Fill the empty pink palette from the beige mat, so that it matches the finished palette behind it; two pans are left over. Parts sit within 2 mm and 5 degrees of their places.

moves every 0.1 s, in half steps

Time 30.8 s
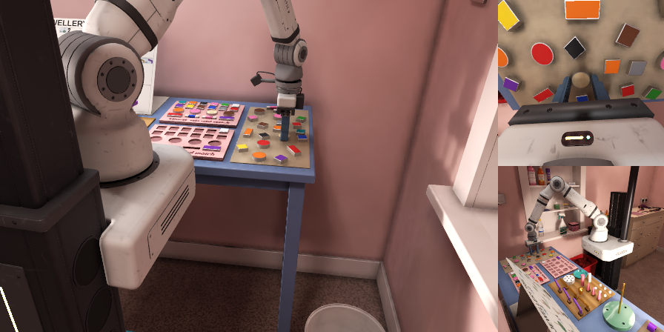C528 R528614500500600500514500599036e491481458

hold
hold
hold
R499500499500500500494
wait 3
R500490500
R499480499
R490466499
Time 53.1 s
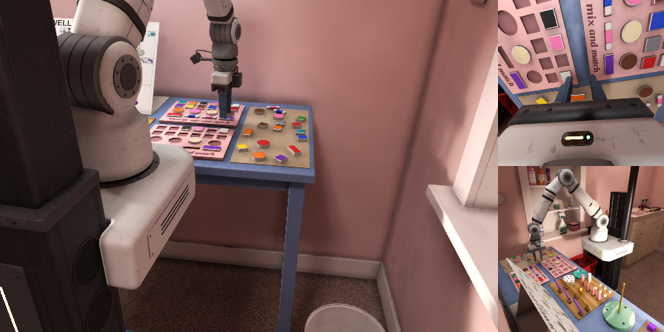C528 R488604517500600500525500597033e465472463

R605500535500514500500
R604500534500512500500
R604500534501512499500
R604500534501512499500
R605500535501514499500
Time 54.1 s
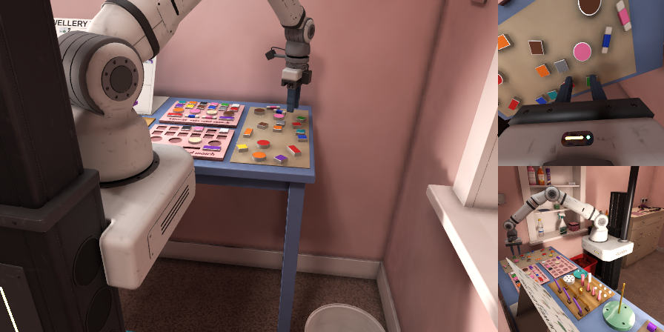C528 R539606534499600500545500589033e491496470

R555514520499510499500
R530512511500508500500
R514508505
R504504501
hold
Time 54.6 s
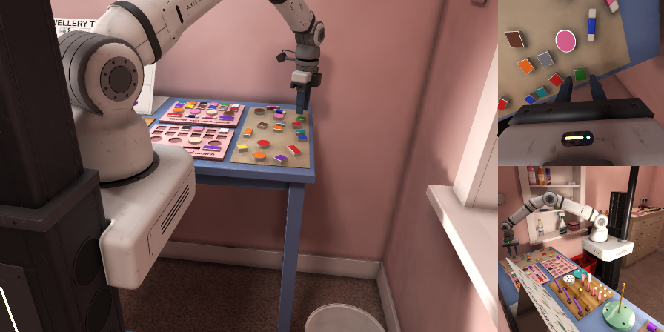C528 R545608536499600500549500587033e496504472

hold
hold
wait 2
R500506500
R501514499
R500522497
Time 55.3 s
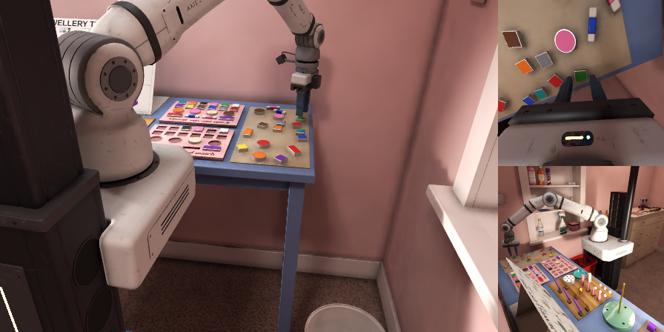C528 R545610536500600500549500587033e496504472

R501524499
R500520500
R500516500
hold
R499504499
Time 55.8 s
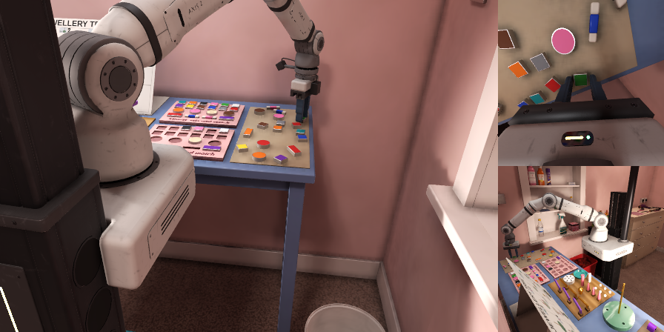C528 R545614536500600500549500587033e497507473

hold
R500500500501500499487
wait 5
R500500500500500500494
hold
hold
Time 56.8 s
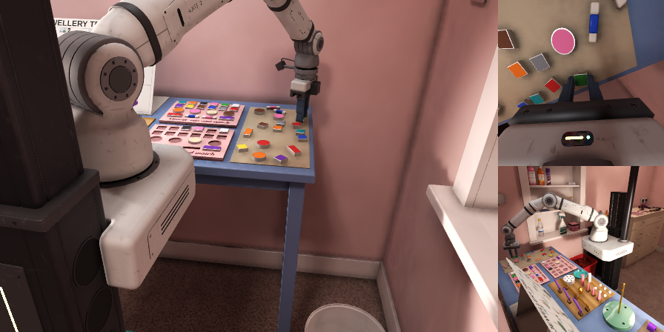C528 R545614536500600500549500587025e496507473

R500490500
R499480499
R488466495500498500500
R474460490500496500500
R449460482500492500500
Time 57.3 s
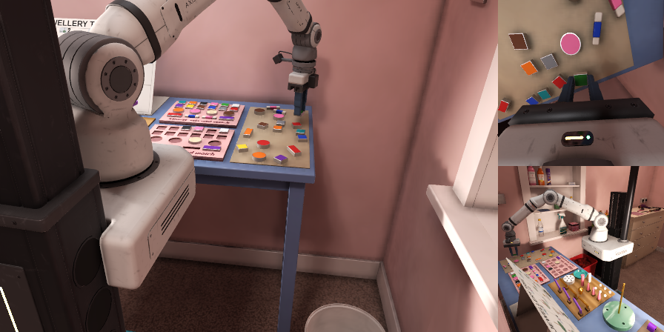C528 R542608535500600501548499588025e494501471

R428470470499488501500
R407482463499486501500
R399492460499486501500
R396498458500488500500
R397500459500488500500
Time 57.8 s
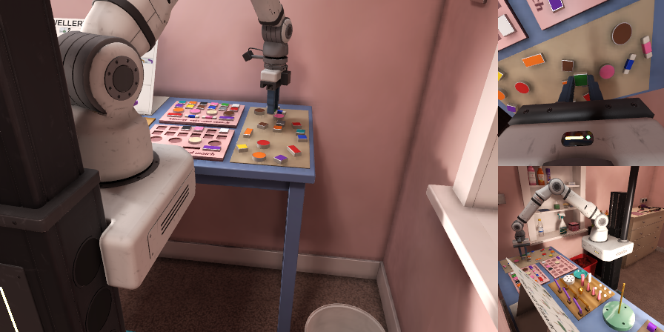C528 R518605525500600500537499593025e483485467

R397498459499488501500
R397498459499486501500
R396498458499486501500
R396500458500486500500
R399500460500488500500
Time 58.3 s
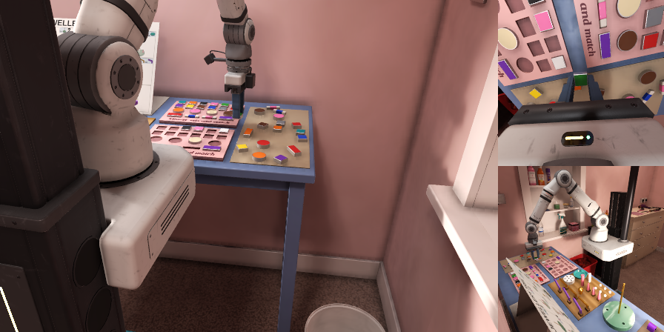C528 R492605515501600500526500596025e470473463

R406502464500486500500
R422504470499486501500
R441508476499488501500
R462512482499490501500
R478514491500490500500
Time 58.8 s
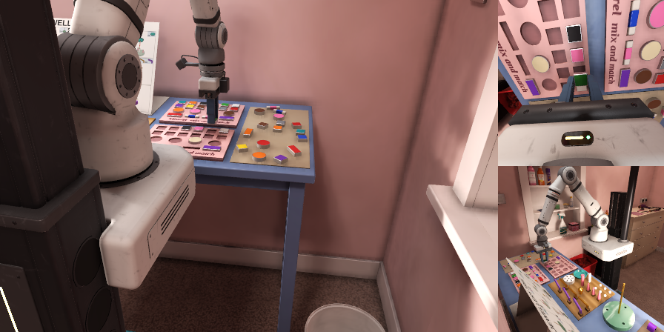C528 R477607508500600500516500599025e461469462

R490512496
R497508500
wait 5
R500500500
hold
hold
R501504499
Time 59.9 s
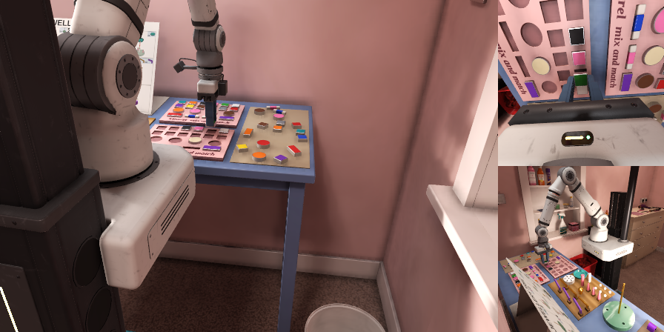C528 R476608508500600500514500599025e461470463

R501510499
R501516499501498501500
R500518500
R500514500500500500500
R500510500
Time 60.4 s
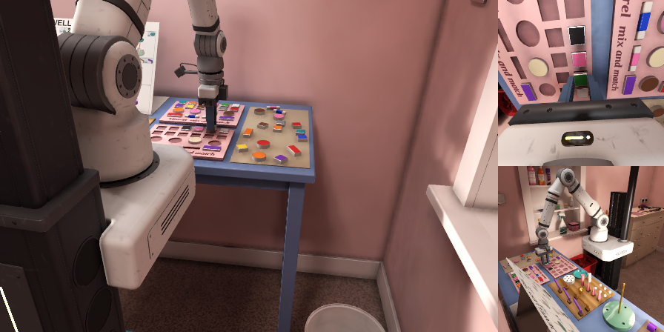C528 R476612508500600500514500599025e462472465

R500506500
R500506500
R500506500
R500508500500500500510
R500506500500500500504
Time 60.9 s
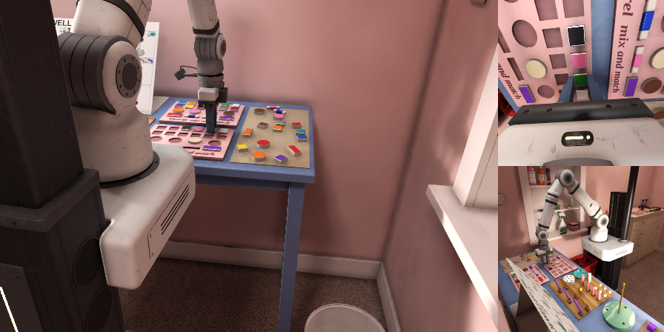C528 R476614508500600500514500599025e462473466

hold
hold
hold
hold
hold
R500490500
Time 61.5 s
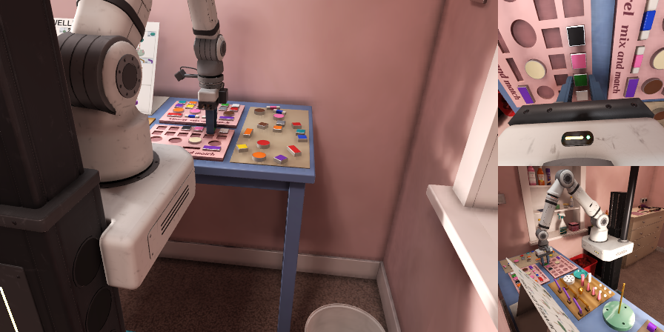C528 R476614508500600500514500599029e462473466

R503478500
R509466505500502500500
R519462515500506500500
R539464535500512500500
R558472549500516500490
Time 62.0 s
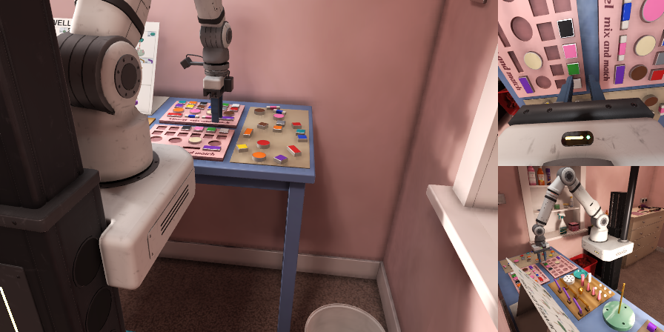C528 R481606513500600500519500598029e463470463

R573486560500518500500
R579496565500518500500
R580500566500520500500
R582500568500520500500
R582500568501518499500
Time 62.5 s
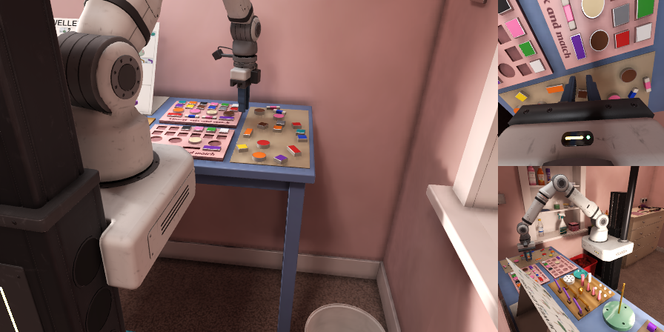C528 R501604529500600500535501594019e472479468

R582500568501518499500
R582502568501518499500
R582502568500518500500
R579506565500518500500
R573510560501520499500
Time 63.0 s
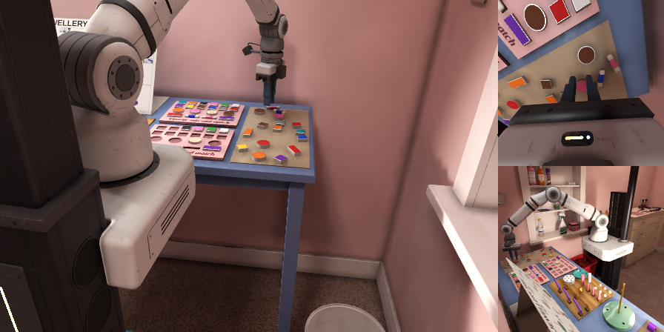C528 R521605546499600499549501587019e482496476

R558514549501518499500
R543514536501514499500
R525510520500510500500
R513506509
hold
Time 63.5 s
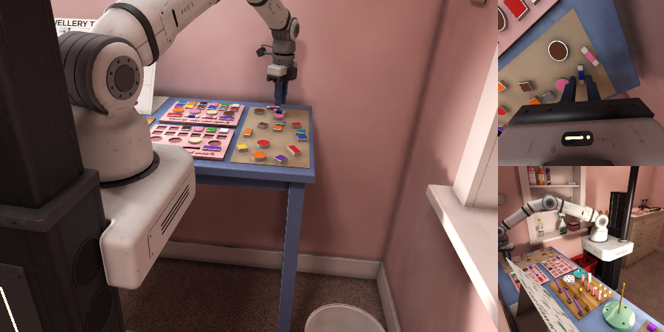C528 R529608552500600500557501582019e487509480

R499502501501500499500
hold
R500500500
hold
hold
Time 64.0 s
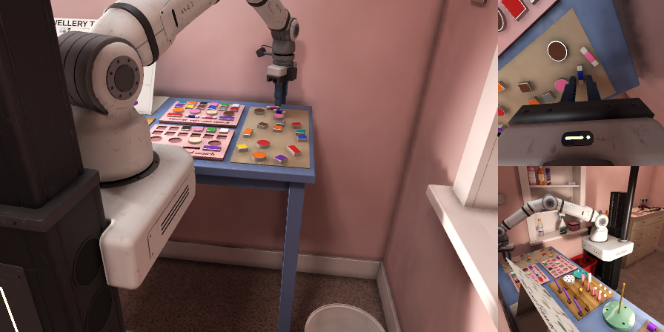C528 R529608552500600500557500582019e487509480

hold
R501506499
R501514499500502500500
R501522499
R501524499
R501520499
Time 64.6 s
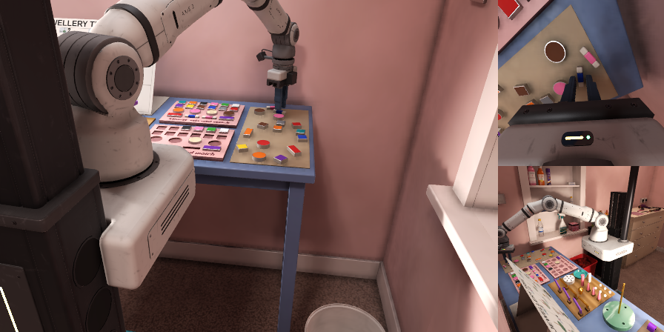C528 R529612552500600500558500581019e487511481

R501514499
R500508500
R500506500
hold
hold
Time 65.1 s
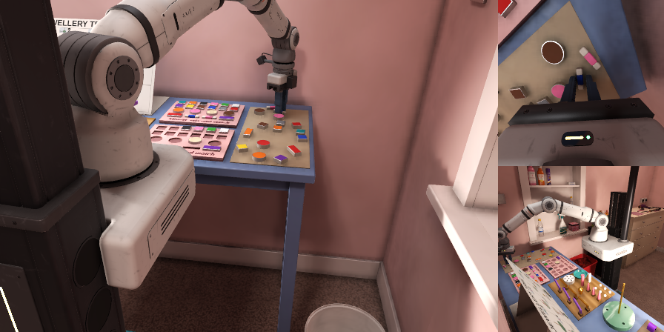C528 R529614552500600500558500581019e488512481

R500498500500500500490
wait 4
R499500499500500500497
hold
hold
R500500500
hold
R500494500
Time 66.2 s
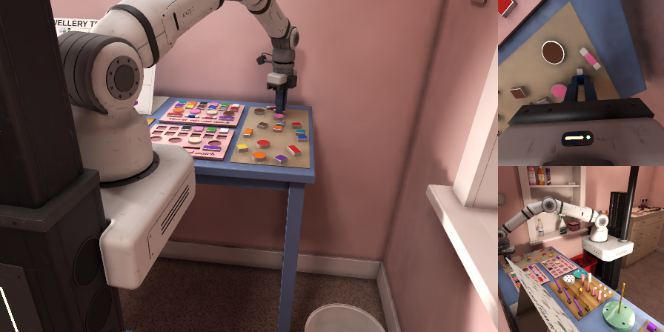C528 R529614552500600500558500581011e488512481

R500486500
R496474496500498500500
R487462488500496500500
R467458471500494500500
R445464451500490500500
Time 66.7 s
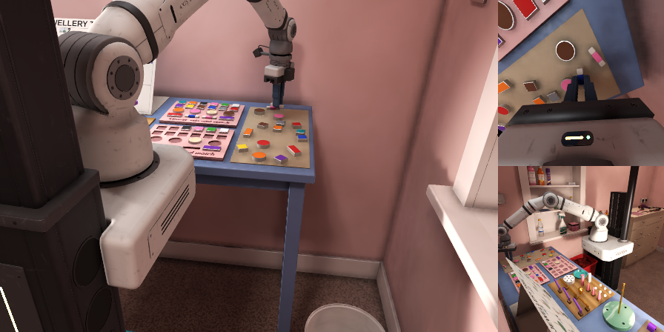C528 R525607548500600500556500583011e486505479

R425476433500488500500
R416488422500486500500
R409496419500486500500
R408500417499486501500
R408498417499486501500
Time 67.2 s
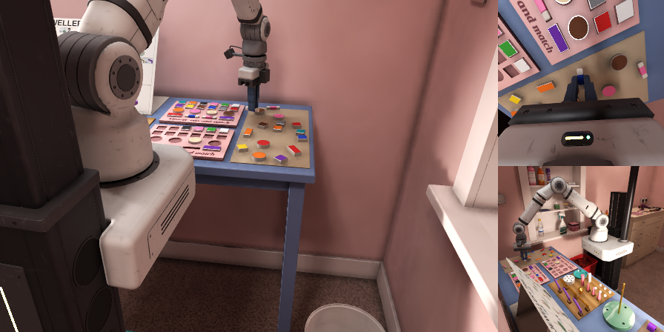C528 R504605529500600500545499589011e475483470

R410500417499488501500
R410498417499488501500
R409500419499486501500
R409498419499486501500
R408500417500486500500
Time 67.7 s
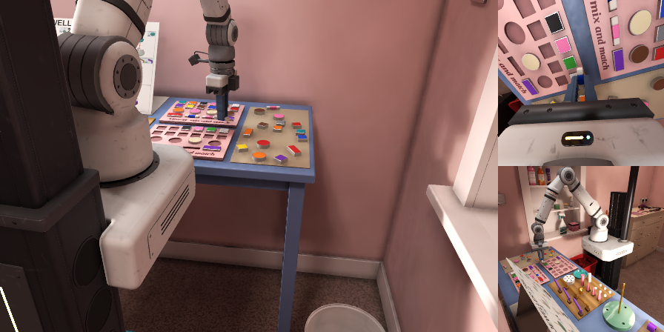C528 R481605509500600500535500594011e464470461

R409500419500486500500
R409500419499486501500
R411500420499486501500
R415500421499488501500
R425502430500488500500
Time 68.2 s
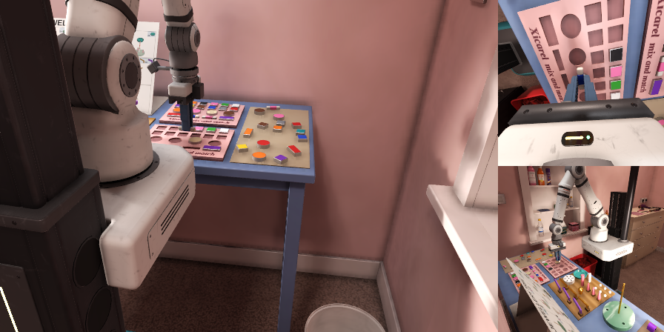C528 R459605489500600500523500597011e453461454

R439506445500486500500
R457510461499486501500
R475512477499488501500
R488512489
R496510496500496500500
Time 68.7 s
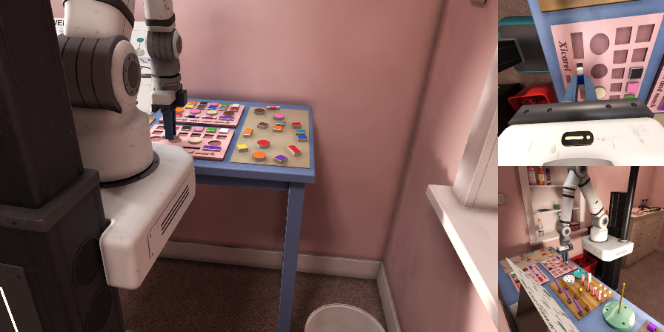C528 R451608482500600500514500599011e447460453

R499506499
hold
hold
R500500500
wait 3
R500500500
hold
hold
R500506500
R501512499
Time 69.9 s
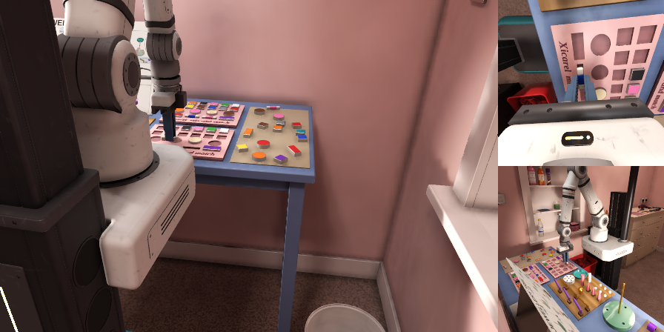C528 R451609481500600500514500599011e447461454

R501516499
R501516499
R500514500
R500512500
R501508501
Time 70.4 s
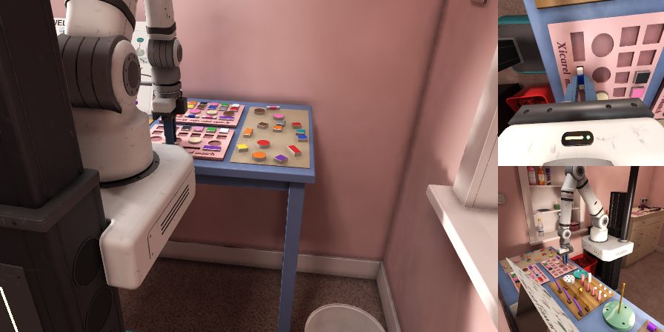C528 R451612481500600500514500599011e448464458

R500506500
R500506500
R500508500500500500504
hold
hold
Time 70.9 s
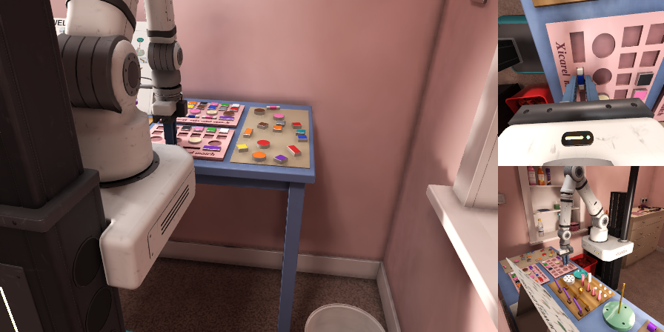C528 R451614481500600500514500599015e448465459

hold
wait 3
R500490500
R501480499500498500500
R511468497500494500500
R525462493500488500500
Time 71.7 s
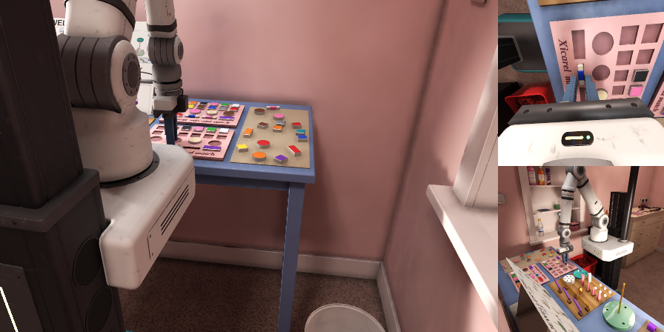C528 R453610481500600500511500599015e448463456

R553462489500480500500
R575472482500470500518
R596484476500466500500
R605494476500466500500
R611500475500466500500
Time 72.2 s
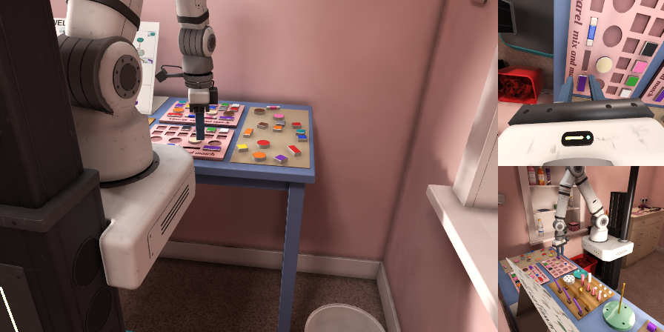C528 R474605476500600501486499599033e459459447

R611502475500464500500
R611500475499464499500
R611500475499466499500
R611500475499466499500
R609504477500464500500
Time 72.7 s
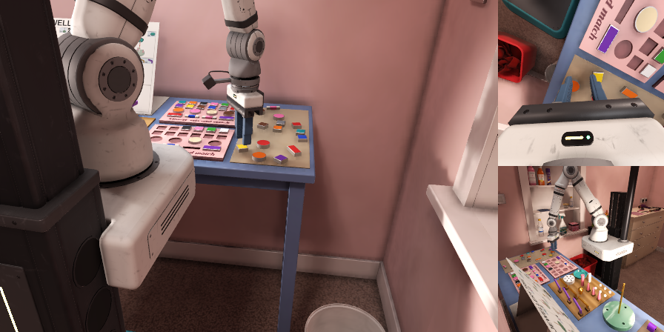C528 R501605470499600500457500590033e475461442

R605506476500464500500
R599510479501466499500
R581512481500468497500
R559514488500472497500
R534512492499480499500
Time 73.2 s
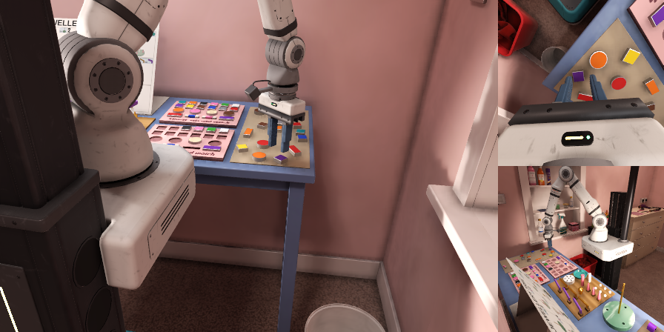C528 R522607466500600500434500575033e488466439

R515508498500490500500
R506504500
hold
hold
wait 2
R500506500
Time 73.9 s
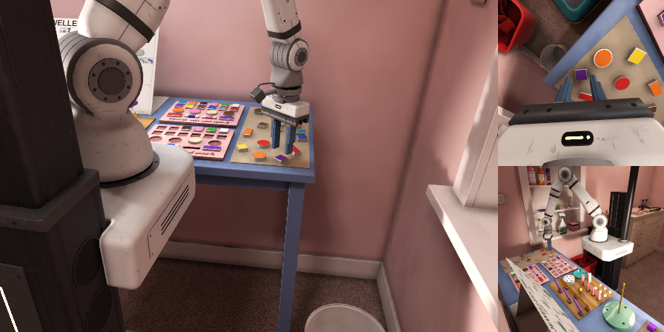C528 R523608466500600500432500574033e490467439

R500514500
R500522500
R500524500
R500522500
R500516500
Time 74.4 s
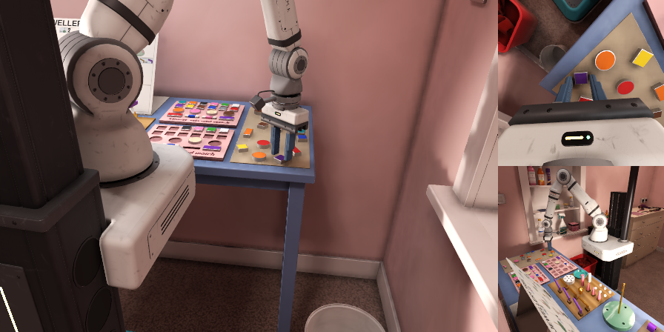C528 R523613466500600500432500574033e492470441

hold
R499504499
hold
R500502500500500500487
hold
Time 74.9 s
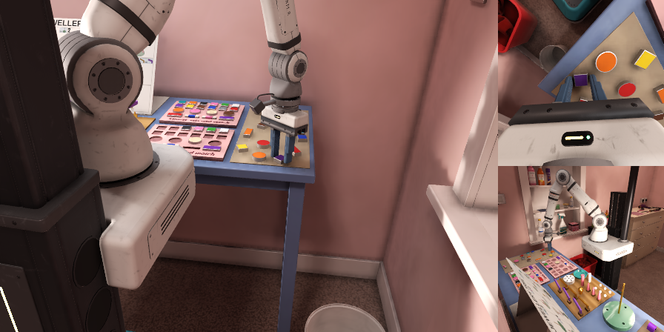C528 R523614466500600500432500574033e493471442

hold
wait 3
R500498500500500500494
hold
hold
hold
